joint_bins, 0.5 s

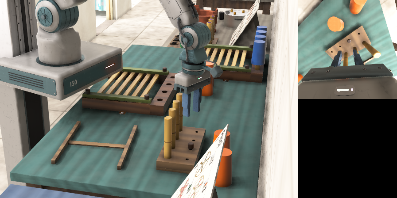R joints -1 42 -5 100 4 39 5, 585 -23 935, -1 0 -100, -19 -98 1, 36. Torso joints 600. Base. Camera 1192 -1211 1542, -49 77 -40, 84 54 0

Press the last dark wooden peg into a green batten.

135 162 131 118 130 104 122 83 128 128 128 128
